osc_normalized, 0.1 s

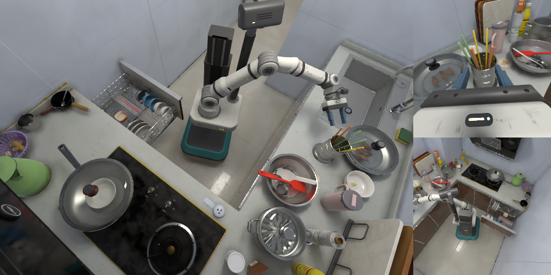R 156 709 1005, 85 39 -34, 42 -91 0, 59. Base. Camera 775 102 1857, -40 -6 -92, -22 98 3

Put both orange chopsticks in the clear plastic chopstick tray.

[0.038, 0.011, -0.012, 0.000, 0.000, 0.026, -0.07, 0.000, 0.000, 0.000]
